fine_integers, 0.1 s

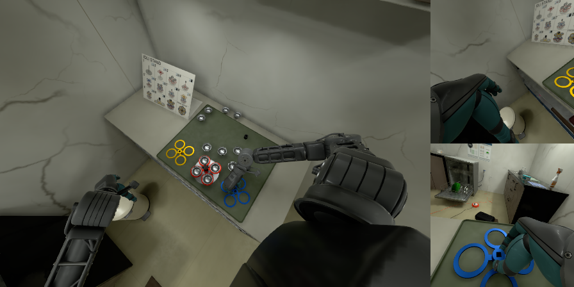R 202 -209 866, -33 9 -94, 28 96 -1, 12, tips 16 25 124, 16 61 125, 6 43 72, -10 40 64. L 527 102 1107, 0 0 -100, -100 0 0, 96, tips 15 12 123, 21 -106 124, 4 -106 125, -13 -107 122. Base. Camera 201 -48 1674, 29 -35 -89, -76 -65 0
20163,-20942,86592,-3908,-27688,-593,1222,1643,2476,12374,1554,6060,12506,642,4337,7154,-1031,4040,6377,52678,10206,110678,-22216,22212,4,9600,1504,1197,12309,2111,-10564,12424,395,-10618,12530,-1256,-10690,12154,0,0,0

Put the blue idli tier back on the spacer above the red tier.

20023,-20926,86692,-3895,-27690,-639,0,1633,4124,11984,1841,4517,11927,642,4337,6854,-1032,4041,6166,52655,10224,110682,-22220,22215,2,9600,1502,1195,12310,2112,-10562,12425,396,-10616,12531,-1257,-10690,12154,-22,-2,0
